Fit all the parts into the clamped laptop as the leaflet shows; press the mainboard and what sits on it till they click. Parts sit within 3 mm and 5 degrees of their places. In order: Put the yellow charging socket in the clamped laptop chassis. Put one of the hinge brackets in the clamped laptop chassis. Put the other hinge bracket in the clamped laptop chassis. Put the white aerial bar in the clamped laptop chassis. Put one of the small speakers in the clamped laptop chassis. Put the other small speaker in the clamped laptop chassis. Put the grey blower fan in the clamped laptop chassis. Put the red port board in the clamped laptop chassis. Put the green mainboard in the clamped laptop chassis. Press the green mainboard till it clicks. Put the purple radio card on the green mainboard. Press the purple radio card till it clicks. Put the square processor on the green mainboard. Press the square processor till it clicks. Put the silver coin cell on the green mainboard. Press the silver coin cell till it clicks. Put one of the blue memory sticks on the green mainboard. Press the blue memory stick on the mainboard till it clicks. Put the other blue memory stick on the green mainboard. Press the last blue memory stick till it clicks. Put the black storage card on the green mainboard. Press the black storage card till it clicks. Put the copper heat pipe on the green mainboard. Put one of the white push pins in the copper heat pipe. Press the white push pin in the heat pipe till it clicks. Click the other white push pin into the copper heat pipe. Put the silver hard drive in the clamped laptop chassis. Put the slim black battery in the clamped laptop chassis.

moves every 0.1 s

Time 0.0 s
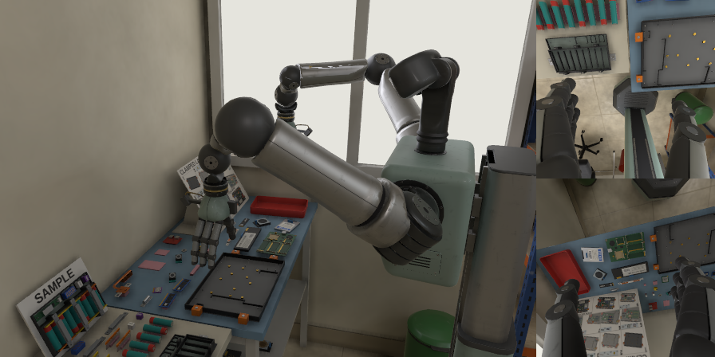C519 R517612617500600500459500409126t500425645i523574647m500574647r477574647e591532606 L469630498500600500541500591126t500576645i523426647m500426647r477426647e491538429

R501499499 L501499499
Li500498499r500498499
Li500490495r500490495
Li500486493r500486493
Li500480489r500480489
Li500485491r500485491
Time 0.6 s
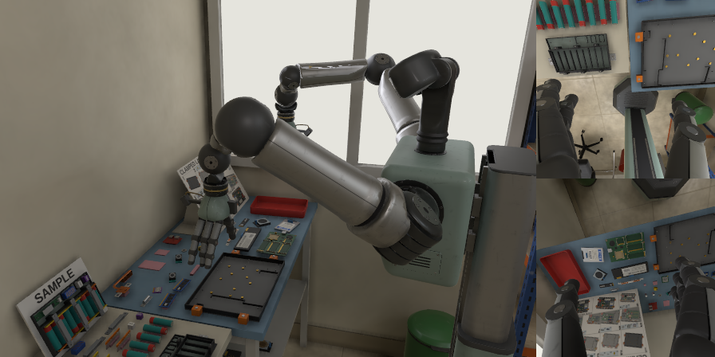C519 R517612617500600500459500409126t500425645i523574647m500574647r477574647e591532606 L469630498500600500541500591126t500576645i523408638m500426647r477408638e491538429

Li500487491r500487491
Li500492493r500492493
Li500494495r500494495
hold
R506493490e503492494 L499502504t500496500m500504500
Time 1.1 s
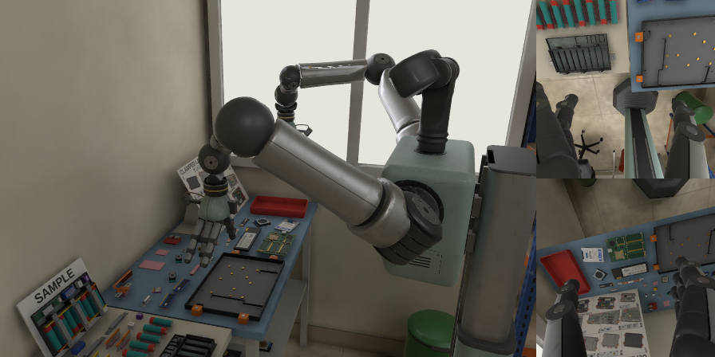C519 R517612617500600500459500409126t500425645i523574647m500574647r477574647e591532606 L469630499500600500541500591126t500575645i523397629m500426647r477397629e491538429

R514484476e513485490 L495506512501500502500t500493500m500507500
R519478467e519480486 L492510521501499504500t500490500m500510500
R520477465e519481485 L491513528502498506500t500489500m500510500
R520477465 L488516535503498508500t500491500m500510500
R519478465 L485519540504497510500t500492500m500510500
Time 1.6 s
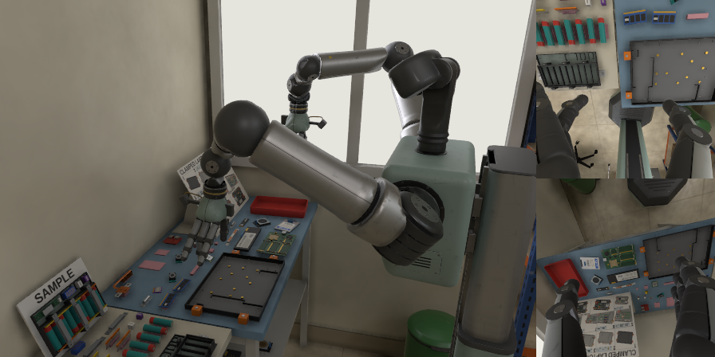C519 R527601600500600501459500409126t500425645i523574647m500574647r477574647e602523600 L463637513490599503538501592102t500561646i523397629m500442647r477397629e489542441

R519478466e517484484 L484520543504497511500t500494500m500511500
R520477466e518483482 L484520543504497511500t500494499m500511499
R521476465e516488485 L484520543504497511500t500494499m500511497
R520477465 L484520542505497511500t500493499m500511493
R519478465 L484520543505497511500t500492500m500511490
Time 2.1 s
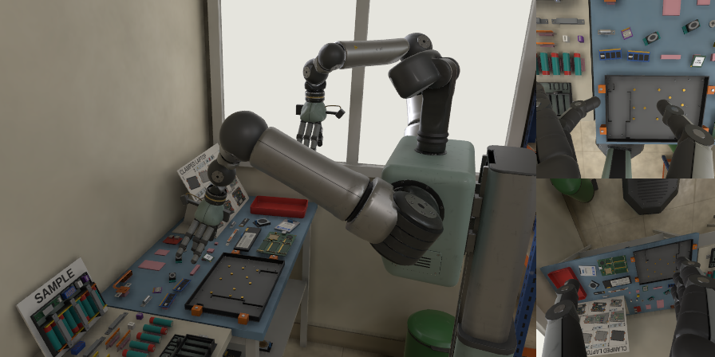C519 R537589582499600500459500409126t500425645i523574647m500574647r477574647e613517593 L452649537471595508532502595075t500553645i523397629m500460642r477397629e489550462

R519477465e516487479 L483520543505497511500t500491499m500510487
R519477465e517486477 L485519541504497510500t500491495m500510490
R519478465e514491483 L486516535504497509500t500491492m500510495
R520478464e510495488 L488514531504498508500t500491489m500510498
R519478465e506497492 L490512525504499507500t500491488m500505500
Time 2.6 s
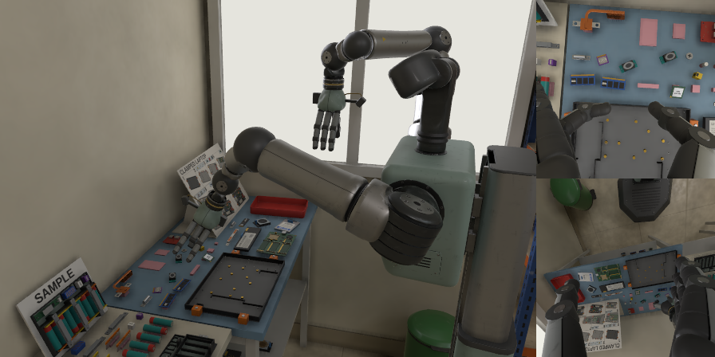C519 R547578566499600500459500409126t500425645i523574647m500574647r477574647e622512584 L445657556457589512528501596047t500540638i523397629m500474631r477397629e494563482

R518477465e501497495 L493510520503499505500t500490491m500505500e506522517
R519478464e500497496 L494509513502499503500t500491495e504521513
R515484473e500498497 L497506506501500502500t500493499e502515508
R507493487e499499498 L499502502t500494500
Lt500494501
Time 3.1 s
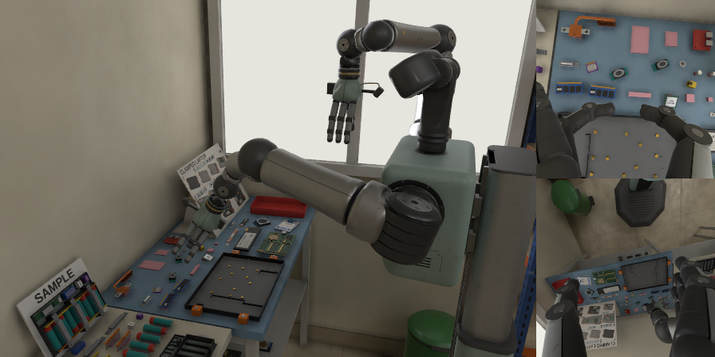C519 R555570552499600500459500409126t500425645i523574647m500574647r477574647e624511582 L442662563452587514527500596029t500526629i523397629m500479631r477397629e496571487

Lt500496499i500501501m500504498r500501501
Lt500493497i500503503m500511495r500503503
Lt500499500i500501500m500499500r500501500
L501498497t500498500i500501500m500502500r500501500
L501498496t500501502i500498498m500494503r500498498
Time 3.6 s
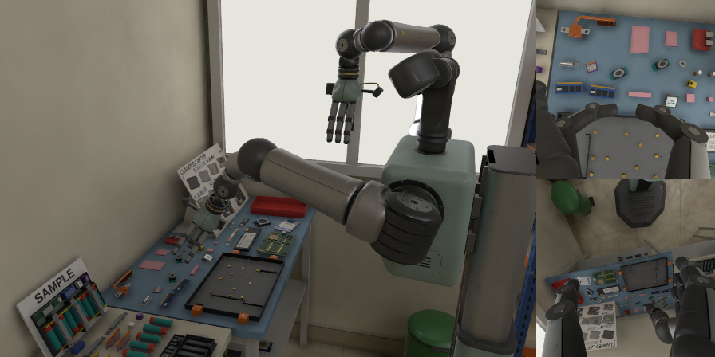C519 R554570552500600500459500409126t500425645i523574647m500574647r477574647e624511582 L442662563452587514527500596021t500522628i523400631m500483629r477400631e496571487

Lt500500501
L500498498
hold
hold
hold
R501497498 L501497498
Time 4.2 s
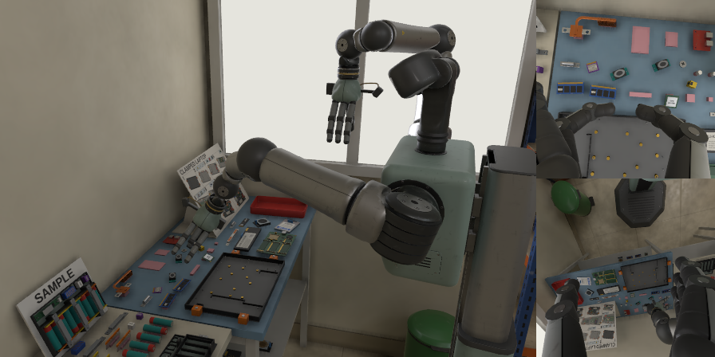C519 R554570552500600500459500409126t500425645i523574647m500574647r477574647e624511582 L442661562452587514527500596024t500522629i523397629m500479631r477397629e496570486

R501490498e499491501 L501490498e501493502
R501482498e498483502 L501482498e501484502
R501476498e499478500 L501475499e501479502
R501474498e499477496 L501474499e501479501
R501475498e499477497 L500475498e501479501
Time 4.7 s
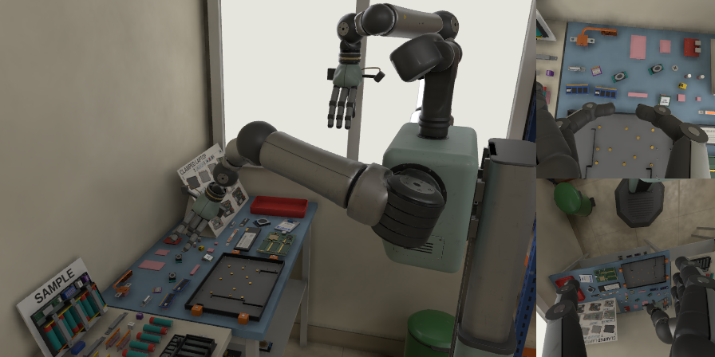C519 R555558552500600500459500409126t500425645i523574647m500574647r477574647e625502580 L442650562452587514527500596024t500522629i523397629m500479631r477397629e496561486

R500477498e498479500 L500477498e501481502
R500477499e498479500 L501477499e501480502
R500477499e498478501 L501477499e501480502
R501477498500500500500e498478501 L501477498e501480501
R501481498e498480503 L501480498e500482502
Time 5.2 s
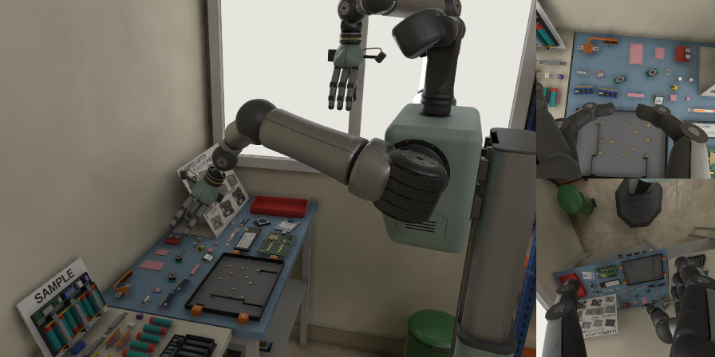C519 R554548552500600499459499409126t500425645i523574647m500574647r477574647e625490580 L442639562452587514527500596024t500522629i523397629m500479631r477397629e496549486

R501487498e497485507 L501486498e501487503
hold
hold
hold
L500498498
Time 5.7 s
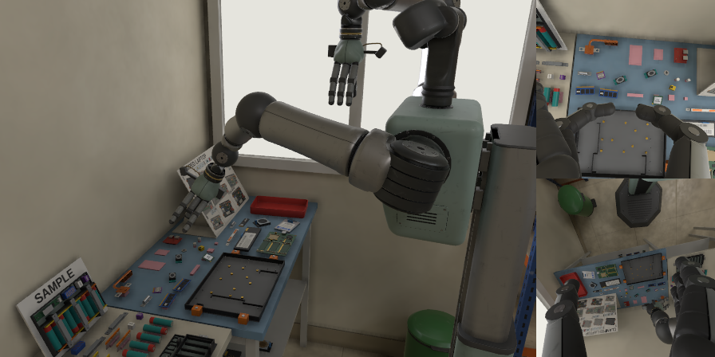C519 R554545552500600499459499409126t500425645i523574647m500574647r477574647e624486582 L442636563452587514527500596024t500522629i523397629m500479631r477397629e496545487

hold
B501499499
B505495495
B513487488
B522479480
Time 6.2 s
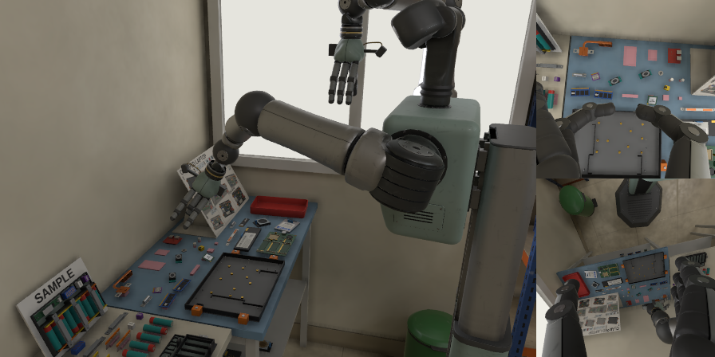C519 R555544556500600500457500410126t500425645i523574647m500574647r477574647e625486585 L442635569452586516529499596024t500522629i523397629m500479631r477397629e495545491

B529471473
B535465467
B540459463
B544455459
B545454457
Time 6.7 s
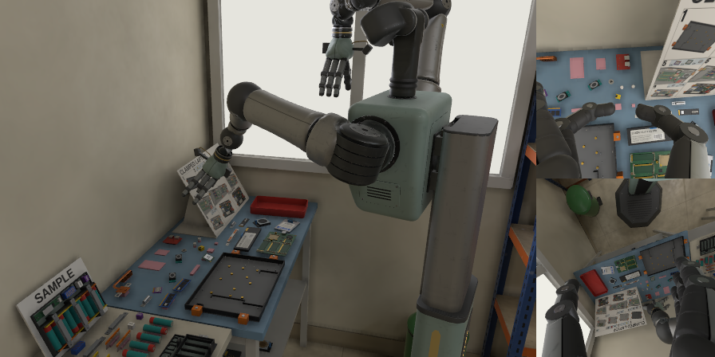C519 R555545592500600499445499416126t500425645i523574647m500574647r477574647e628486607 L446637620455587521542500591024t500522629i523397629m500479631r477397629e488545531

B546453455
B546453456
B544455458
B539460463
B534465468
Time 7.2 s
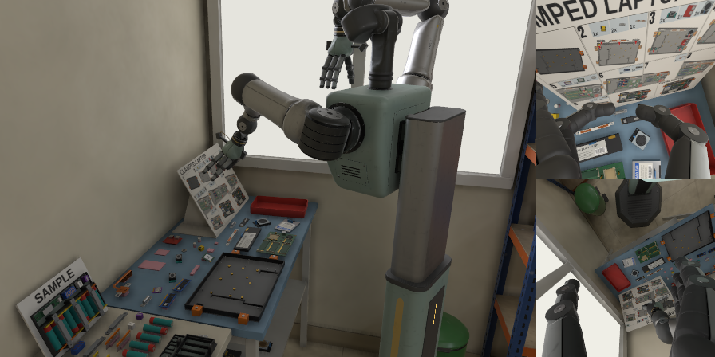C519 R563545631500600499433499426126t500425645i523574647m500574647r477574647e638486634 L459637675459587527556500583024t500522629i523397629m500479631r477397629e487545581

B529471473
B521479479
B513487487
hold
hold
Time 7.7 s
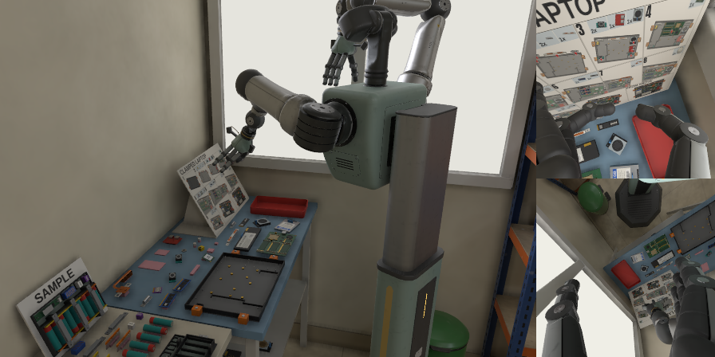C519 R567545643499600499429499430126t500425645i523574647m500574647r477574647e643486644 L466636692460587530560500580024t500522629i523397629m500479631r477397629e488544602

hold
hold
hold
hold
hold
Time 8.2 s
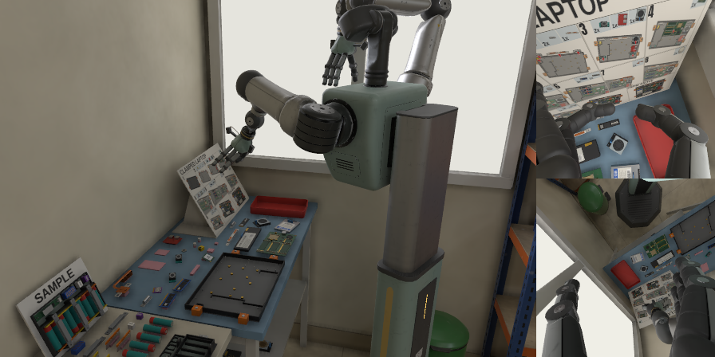C519 R567545642500600499429499429126t500425645i523574647m500574647r477574647e643486644 L466636692460587530560500580024t500522629i523397629m500479631r477397629e489545602

hold
hold
hold
L499502489503494497500e489505495
L498504480505486494500e478508488
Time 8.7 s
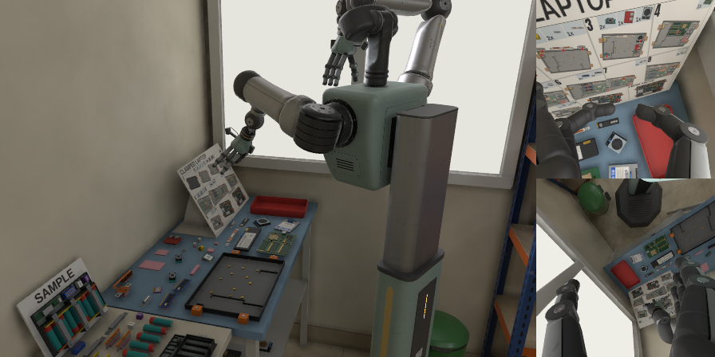C519 R567544642499600500429499429126t500425645i523574647m500574647r477574647e643486644 L465637689460587530555496584024t500522629i523397629m500479631r477397629e487545600

L496505476509476490500e474510485
L495504476512468487500
L496504476512465486500
L497504476512464486500
L497505477512464487500e483508486
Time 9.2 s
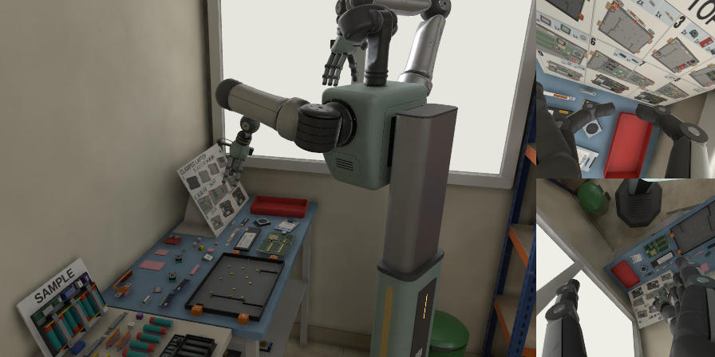C519 R567544642500600500429499429126t500425645i523574647m500574647r477574647e643486645 L464640678464589527502472596024t500522629i523397629m500479631r477397629e474550591

L496505477512463487500e484508486
L497504477511464487500e484510485
L497504477511463487500
L496504477510463487500
L496505476510462487500e486509484
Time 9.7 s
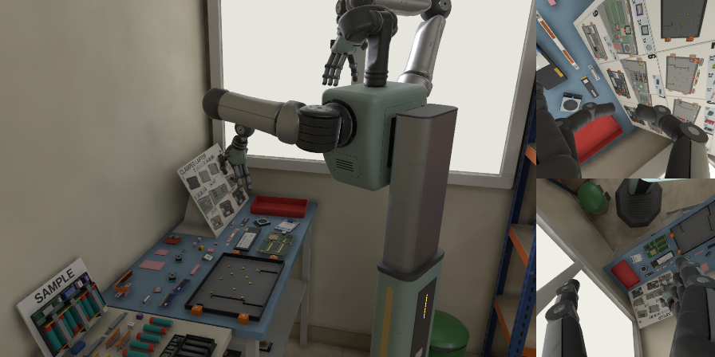C519 R567544642500600500429499429126t500425645i523574647m500574647r477574647e643486644 L462643666469592523434462565024t500522629i523397629m500479631r477397629e464556582

L497505477510463488500e490498488
L497505477509462489500e491499488
L497504478509462489500e491498487
L497505476508461489500e490501485
L496504477508462489500e490504485
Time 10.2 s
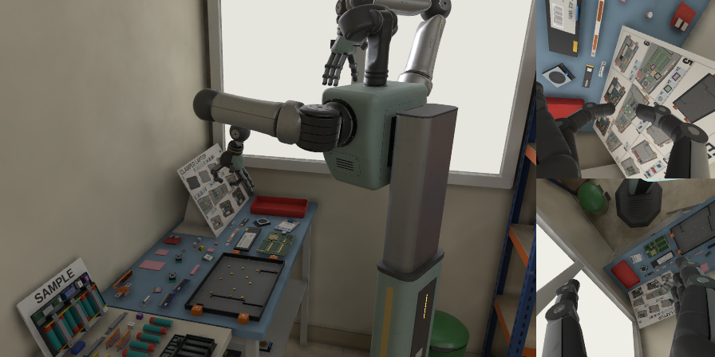C519 R567544642500600500429499429126t500425645i523574647m500574647r477574647e643486645 L460646654473594519404473498024t500522629i523397629m500479631r477397629e459555574

L496505477508461489500e491500485
L497505476507461490500e491501484
L497504477507461490500e491504484
L497505478506461491500e493500486
L497505477506461491500e493503486
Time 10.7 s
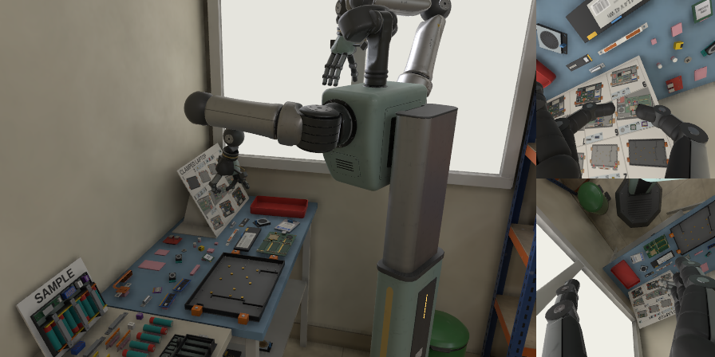C519 R567544642500600500429499429126t500425645i523574647m500574647r477574647e643486644 L458649641479597515433497426024t500522629i523397629m500479631r477397629e454556565

L497504477506461491500e492506483
L496505477505460491500e493502484
L497505477504460492500e494500485
L497504478504461493500e494505485
L497505477504461493500e494506483
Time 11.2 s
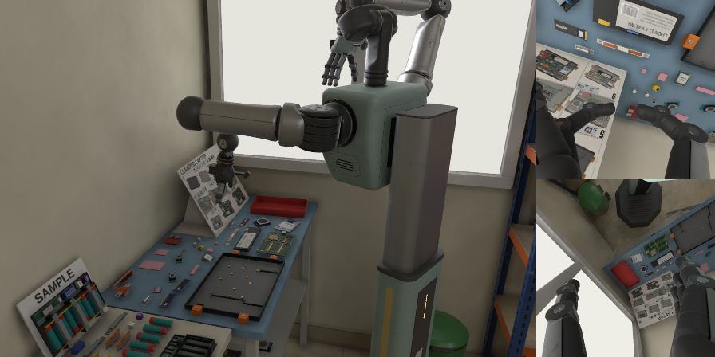C519 R567544642500600500429499429126t500425645i523574647m500574647r477574647e643486645 L457652629485598511501511401024t500522629i523397629m500479631r477397629e450558555

L497504477504460493500e495499484
L497504478503460493500e495501484
L497505478503460494500e495506482
L497506477502460494500e495510482
L497505475502461494500e496509479
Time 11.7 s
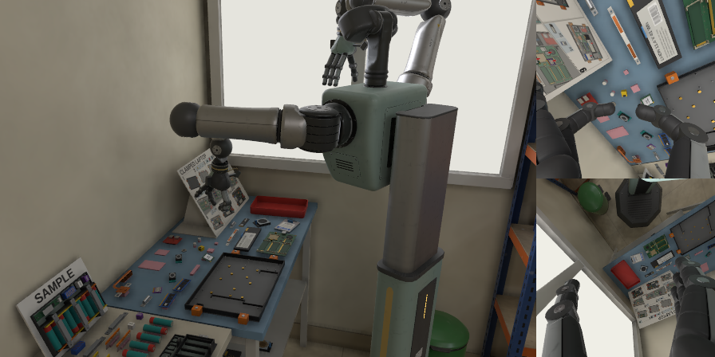C519 R567544642500600500429499429126t500425645i523574647m500574647r477574647e643486645 L455655617490599507569512429024t500522629i523397629m500479631r477397629e447560545

L496507466501473496500
L494512456500486498500
L491516452500494499500
L489522459
L485531485
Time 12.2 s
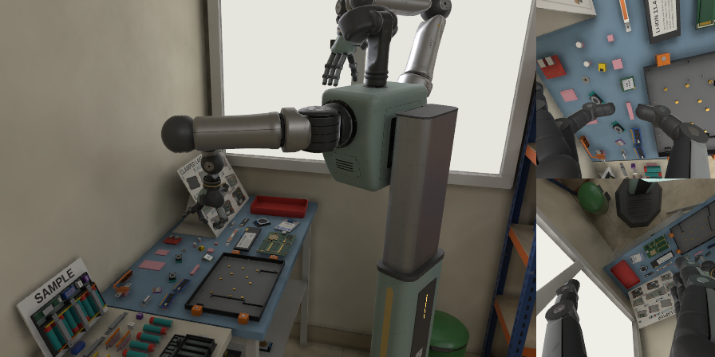C519 R567544641500600500429500429126t500425645i523574647m500574647r477574647e643486644 L450664595492600506583510445024t500522629i523397629m500479631r477397629e446565525

L482538513
L482539527
L485534527
L488529522
L491523517501500501500
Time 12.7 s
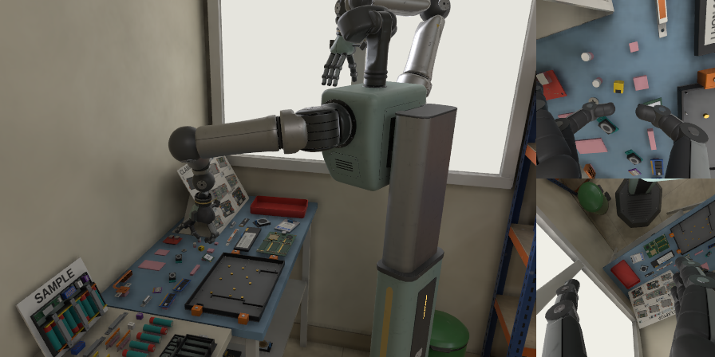C519 R567545642500600500429499429126t500425645i523574647m500574647r477574647e643486644 L441684608492600505583509444024t500522629i523397629m500479631r477397629e447575538

L494517511
L496513506
L498508504
hold
L501499500
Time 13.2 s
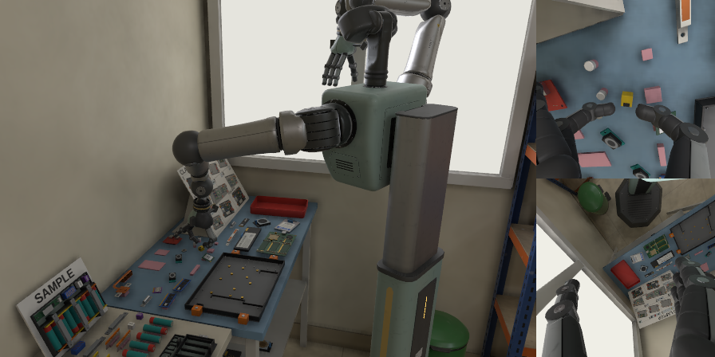C519 R567544642500600500429499429126t500425645i523574647m500574647r477574647e643486644 L439689610492599506583510444024t500522629i523397629m500479631r477397629e448579542

hold
hold
hold
L501499501
L502499502
hold
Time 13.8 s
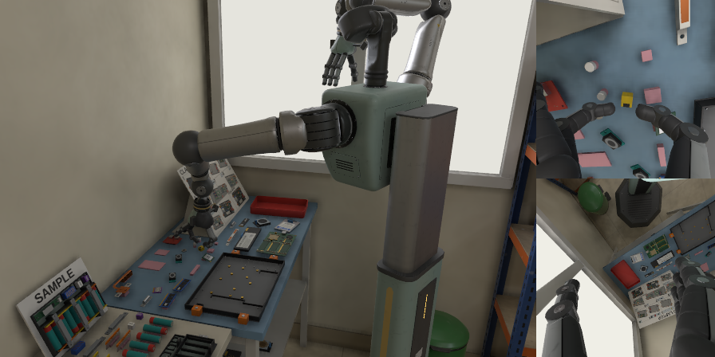C519 R567544642500600500429499429126t500425645i523574647m500574647r477574647e643486644 L439689611492599506583510444024t500522629i523397629m500479631r477397629e448579543

hold
hold
L500502499
L500506499
L500507499
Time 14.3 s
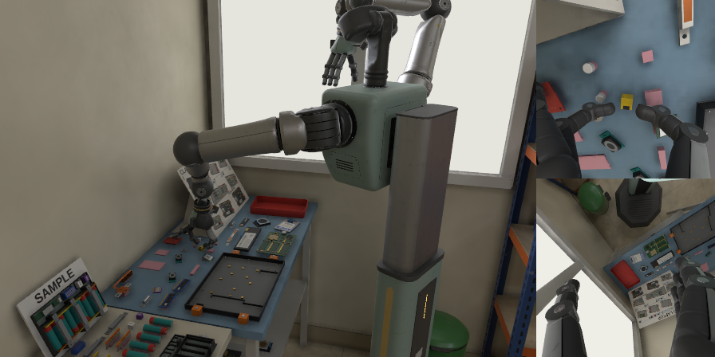C519 R567544641500600500429499429126t500425645i523574647m500574647r477574647e643486644 L439691611492599506583510444024t500522629i523397629m500479631r477397629e449580543

L501505500
L501502500
L501500499
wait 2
Lt500497500m500502500
Lt500494500m500505500
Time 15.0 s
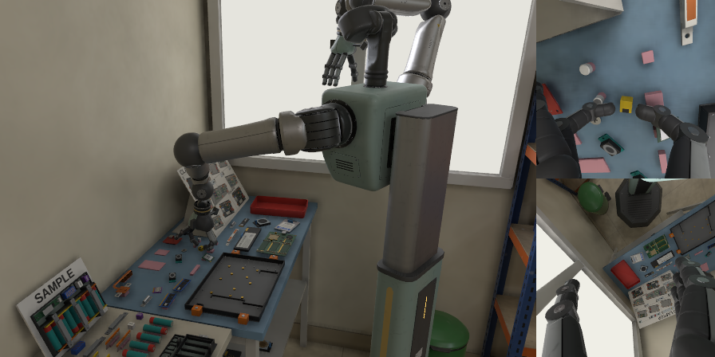C519 R567544642500600500429499429126t500425645i523574647m500574647r477574647e643486644 L439692611492599506583510444024t500521629i523397629m500480631r477397629e449581543

Lm500505500
Lm500505500
Lt500497500m500505500
Lt500497500m500505500
Lt500497500m500505500
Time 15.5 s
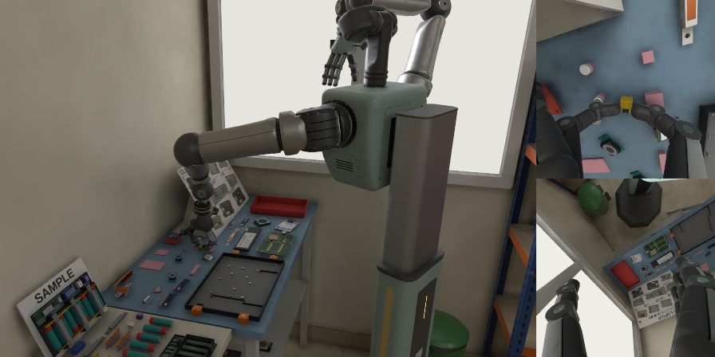C519 R567544642500600500429499429126t500425645i523574647m500574647r477574647e643486644 L439692611492599506583510444010t500515629i523397629m500487631r477397629e449581543

Lt500501499m500501499
Lt500499498i500501501m500504497r500501501
Lt500498498i500505505m500506496r500505505
Lt500497498i500506505m500506497r500506505
L501497500t500495498i500506505m500507497r500506505
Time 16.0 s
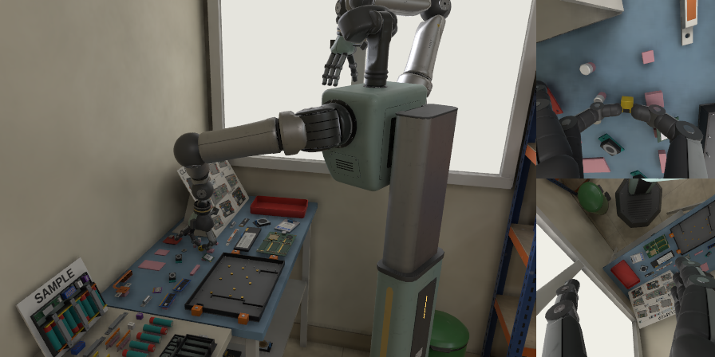C519 R567544642500600500429499429126t500425645i523574647m500574647r477574647e643486644 L439692611492599506583510444010t500516629i523400631m500488630r477400631e449581543

L501494500t500495497i500506505m500508496r500506505
L500490500i500506505r500506505
L501487499t500494497i500507505m500509495r500507505
L501483499e498489499
L501481499
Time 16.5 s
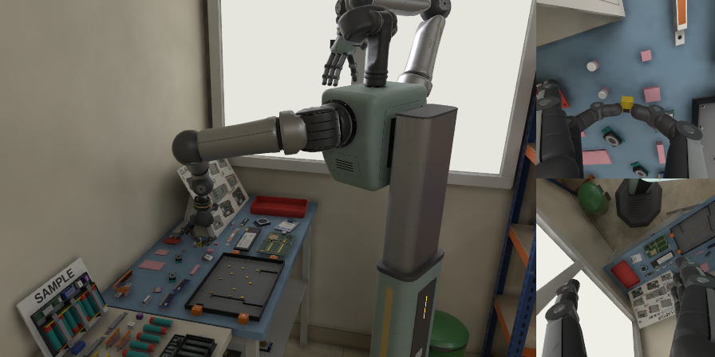C519 R567544642500600500429500429126t500425645i523574647m500574647r477574647e643486644 L439686611492599506582510444010t500516629i523410639m500488631r477410639e448578542

L501487500i500503502r500503502
Li500504502r500504502
hold
hold
Li500504502r500504502
L501499498
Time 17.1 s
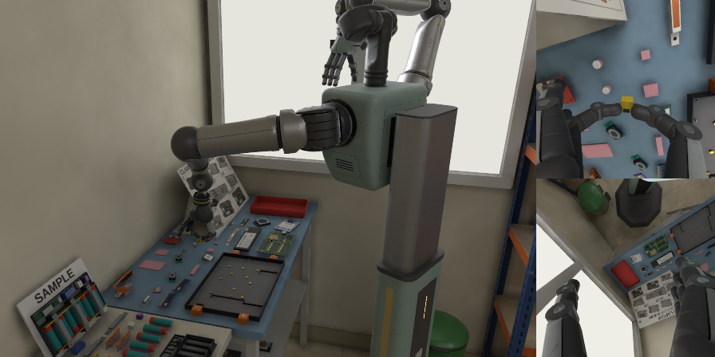C519 R567544642500600500429499429126t500425645i523574647m500574647r477574647e643486645 L439683611492599506583510444009t500516629i523417643m500488631r477417643e448576542

L502497490500499501500
L502497480i500503501r500503501
L504498469500498500500
L505499460500496499500i500503501r500503501
L505500453500495499500
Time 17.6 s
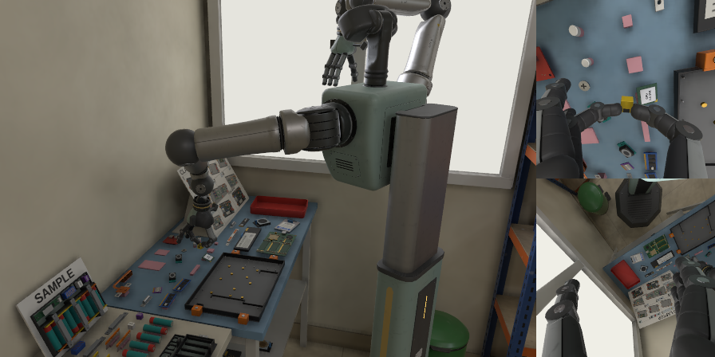C519 R567544642500600500429499429126t500425645i523574647m500574647r477574647e643486645 L441683596491599506585510448009t500516629i523421644m500488631r477421644e447575529

L505500449500494500500e501496456
L506500447500494500500e503493454
L506500447500494500500
L506500447500495500500
L506500447500495500500
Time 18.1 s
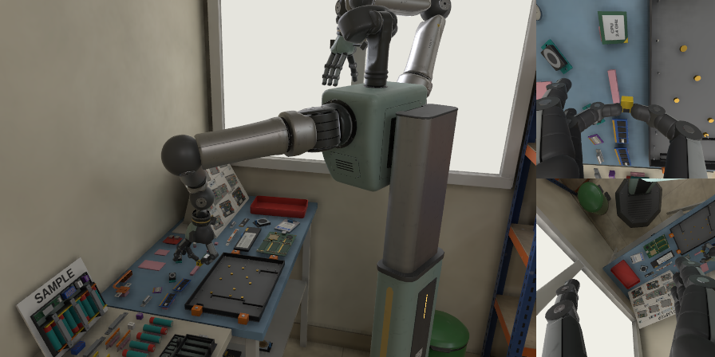C519 R567544641500600500429499429126t500425645i523574647m500574647r477574647e643486644 L444683567491599505590511458009t500516629i523422645m500488631r477422645e450573503

L506500447499494500500
L506501447499494499500
L506500448500494500500
L506500449500494500500
L506500452500495500500
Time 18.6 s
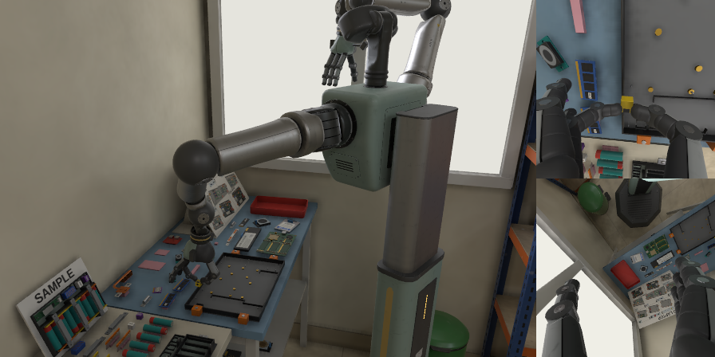C519 R567544641500600500429500429126t500425645i523574647m500574647r477574647e643486644 L447684539491599504594510468009t500516629i523422645m500488631r477422645e462569478

L506500458500496500500
L505502465500496500500
L503504472500497500500
L502508482500498500500
L502510491
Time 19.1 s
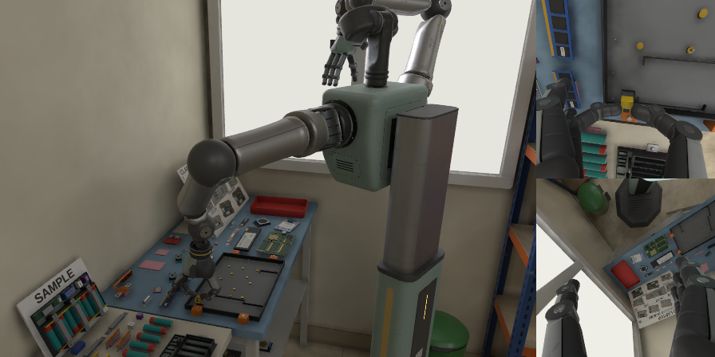C519 R567544641500600500429500429126t500425645i523574647m500574647r477574647e642486644 L449686524490599504596510473009t500516629i523422645m500488631r477422645e472566467

L502507498
hold
L501499500
hold
L501499500
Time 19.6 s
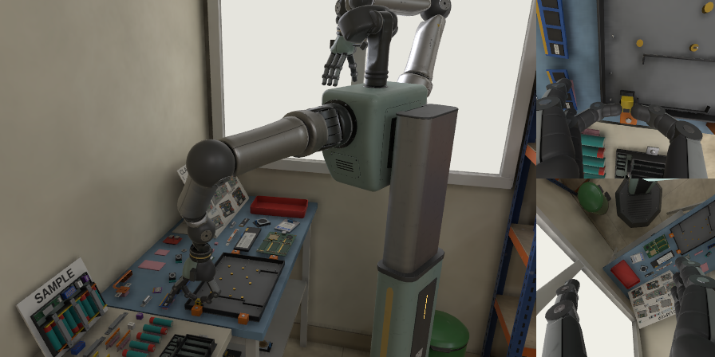C519 R567544641500600500429500429126t500425645i523574647m500574647r477574647e642486644 L449688523490599503596510473009t500516629i523422645m500488631r477422645e471566467

L501501501
L500504501499499499500
L500504500
L501503500500500500500
hold
